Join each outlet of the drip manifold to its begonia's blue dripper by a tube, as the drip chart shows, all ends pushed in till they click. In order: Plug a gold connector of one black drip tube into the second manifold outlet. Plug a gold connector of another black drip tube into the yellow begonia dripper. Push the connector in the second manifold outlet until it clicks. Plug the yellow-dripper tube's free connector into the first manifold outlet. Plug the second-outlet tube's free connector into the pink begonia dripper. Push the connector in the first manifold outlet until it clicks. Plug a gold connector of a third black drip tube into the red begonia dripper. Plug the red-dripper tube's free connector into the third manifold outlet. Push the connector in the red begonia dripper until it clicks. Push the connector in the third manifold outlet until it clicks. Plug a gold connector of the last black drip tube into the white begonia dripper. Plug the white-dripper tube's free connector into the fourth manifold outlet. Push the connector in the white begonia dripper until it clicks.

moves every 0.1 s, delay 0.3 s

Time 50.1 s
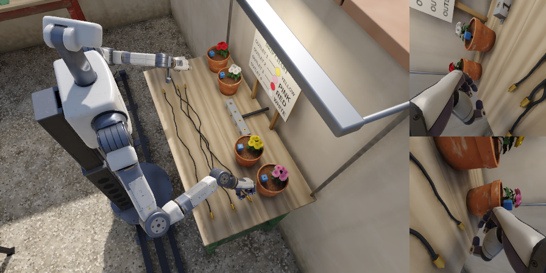C560 R553808350532580449584500554013t517527606i517567607m506543574r490540566l478539559e453756310 L467797535493583556401500486014t517474606i517433607m506457574r490460566l479461559e365757523

R500508500 L500526498
L499513499
R500502500 L499505500
hold
hold
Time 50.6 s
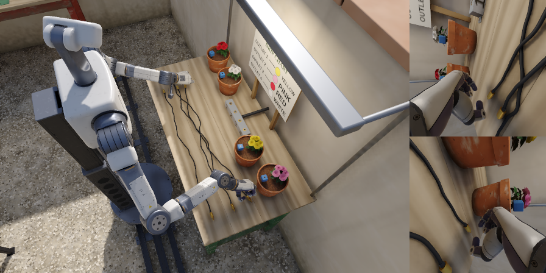C560 R553813350533580449584500554014t517526606i517568608m506543574r490540566l478539560e453758312 L468813532493580560401500489015t517474606i517432608m506456574r490460566l479461560e366763517

hold
hold
L500499501
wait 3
R502508501500499500500 L500509500
R503516502500498500500 L500517500
R504522502500498500500 L500523499
R505520502500498499500 L500521499
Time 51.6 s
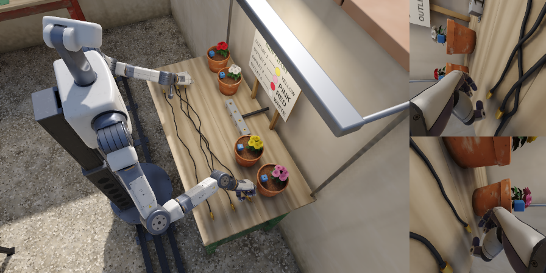C560 R553814350533580450584500555014t517526606i517568608m506543574r490540566l478539560e453758312 L468813533494580560401500489015t517474606i517432608m506456574r490460566l479461560e366763516

R504516502 L500517499
R502511501 L500512500
R501506501 L499507500
R500503501 Lt503501500
hold
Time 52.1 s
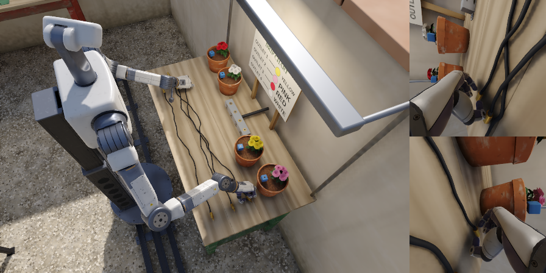C560 R555822351535580450582500557014t517526606i517568608m506543574r490540566l478539560e453761316 L468821532494580560401500489014t515473606i517432608m506456574r490460566l479461560e367766513

hold
hold
Ri500501501 Lt501501501
Rt501499501
Li500500501
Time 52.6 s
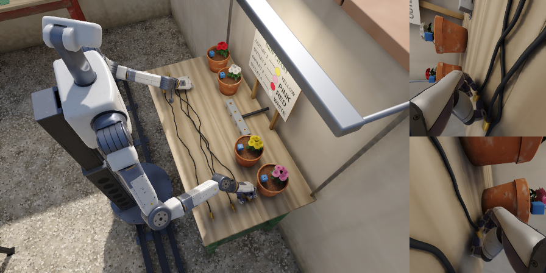C560 R555822351535580451582499557014t516526606i517567607m506543574r490540566l478539560e453761317 L468822532494580560401500489015t517474606i517432607m506456574r490460566l479461560e367766513

hold
Lt500501501
Rt502499500i500502501
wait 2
Rt500505500i500496500 Lt500496500i500505500
Ri500495500 Lt500495500
Li501505500
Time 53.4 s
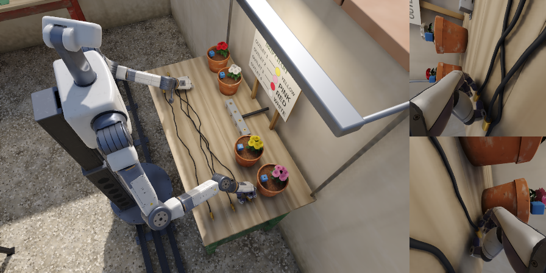C560 R555822351535580451582499557015t517526606i517568608m506543574r490540566l478539560e453761317 L468822532494580560401501489015t517474606i517432608m506456574r490460566l479461560e367766513

Ri500495500 Li501505500
R499502499t500501500i500495500 Li500505500
Rt500497500 Lt500503500i500505500
Rt500496500i501495500 Lt500504500i500505500
Ri501495500 Li501505500
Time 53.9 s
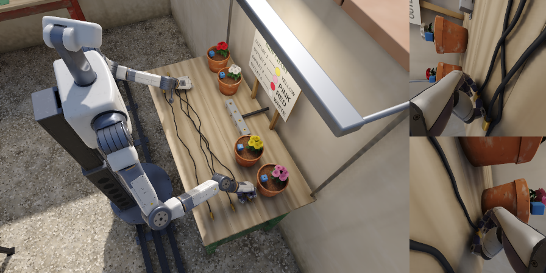C560 R555822351535580451582499557007t517531606i518563608m506543574r490540566l478539560e453761317 L468822532494580560401501489007t517469606i518438608m506457574r490460566l479461560e367766513

Li500505500
Ri500495500 Li500505500
Ri500495500 Li500505500
hold
Ri500496500 Lt500496499i500503499
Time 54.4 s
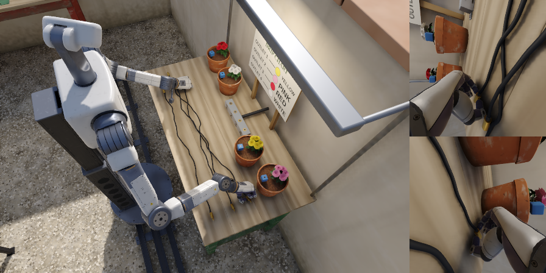C560 R555822351535580451582499557008t517527606i519558608m506543574r490540566l478539560e453761317 L468822532494580560401501489008t517473606i519443608m506457574r490460566l479461560e367766513

Rt500504499i500497499 Lt501487495i502509494m500500497r500500497l500500498
Rt501513496i502490494m500500498r500500498l501500498 Lt502480491i504516488l501500497
Rt502520491i504484488m500500497r500500497 Lt502479489i504519486m500500497r500500497
Rt502520489i504481486m500500497l501500497 Lt503479487i505522484m500500497r500500497l501499497
Rt503521488i505478484m500500497r500500497l501500497 Lm500500497
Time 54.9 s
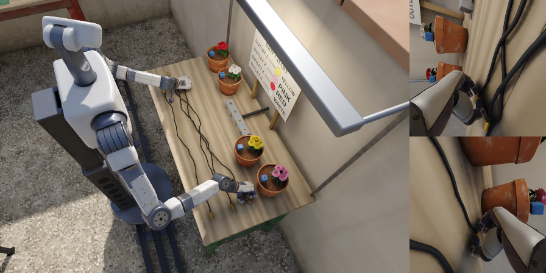C560 R555822351535580451582499557005t517529606i519554607m506543574r490540566l478539560e453761317 L468822532494580560401501489004t517470607i519445608m506456573r490460565l479461559e367766513

Rt503521487m500500497r500500497 Lm500500497r500500497l500500498
Ri505477483m500500497r500500497l501500498 Lm500500497r500500497l500500498
Rm500500497r500500497l500500498
Rl501499499 Lm500500497r500499497l500499498
Ri505477483m500500498
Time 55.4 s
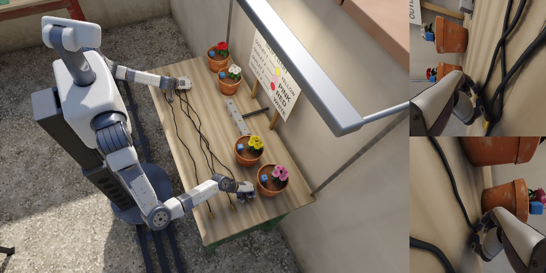C560 R555822351535580451582499557003t517532608i518556609m506543569r490540561l479539555e453761316 L468822532494580560401501489002t518468607i519444609m506456568r491460560l479460555e367766513

Lm500500497r499499498l500499498
hold
hold
Lm500499499r500499499l500499499
hold
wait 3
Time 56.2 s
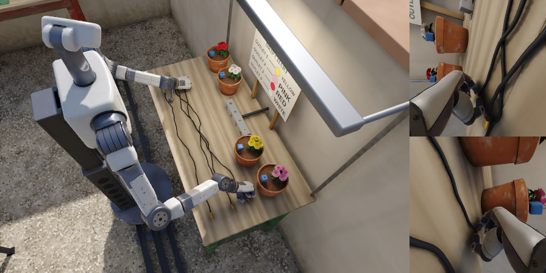C560 R555822351535580451582499557002t517532608i519556609m506543566r490540559l480538554e453761316 L468822532494580560401501489003t518468608i519444609m506455563r490458556l478458551e367766513

Lt502480486r500499500l502503503
hold
hold
Ll501501502
Ll501501501
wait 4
Re505495497
R501504500e511488491
Re517481487
Re519479487
